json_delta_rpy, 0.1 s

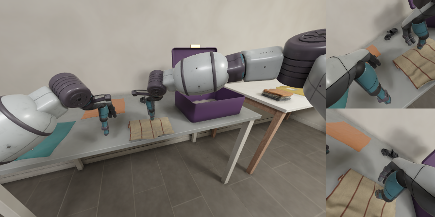R 870 -124 855, 2 0 -100, 100 -9 2, 33, tips 21 32 153, 30 84 155, 6 85 154. L 814 94 881, 6 -8 -99, -99 15 -7, 109, tips 21 7 153, 30 -122 155, 6 -123 155. Base. Head -16 28. Camera 279 -25 1210, 85 -24 -47, -28 -96 0

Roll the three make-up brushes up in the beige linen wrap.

{"right": {"position": {"x": -4.7, "y": 0.3, "z": 5.0}, "rotation": {"roll": -0.3, "pitch": -1.8, "yaw": 0.0}, "grip": 0.33}}
